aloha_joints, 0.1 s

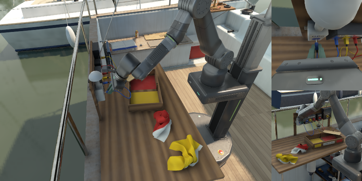R joints -19 46 79 -40 35 43, 731 90 173, 53 -21 -82, 2 -97 26, 11. Torso joints 500. Base. Camera 674 789 765, -9 -74 -66, -98 17 -5
[-0.329, 0.796, 1.370, -0.698, 0.610, 0.744, 0.10, 0.500, 0.000, 0.000, 0.000]

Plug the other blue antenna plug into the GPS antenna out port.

[-0.327, 0.808, 1.347, -0.689, 0.617, 0.731, 0.00, 0.500, 0.000, 0.000, 0.000]
